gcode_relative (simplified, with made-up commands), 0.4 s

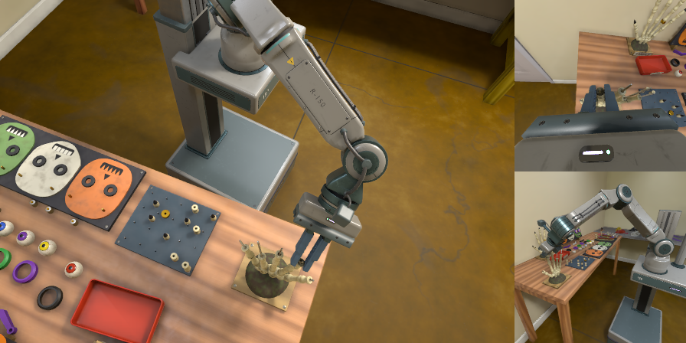R 484 -530 210, -6 -73 -69, -97 -13 22, 15. Base. Camera 474 -728 871, -20 43 -88, 88 48 3

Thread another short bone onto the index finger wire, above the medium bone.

G91 G1 X0.4 Y0.2 Z-1.1 A0.0 B0.0 C0.0 S24.5
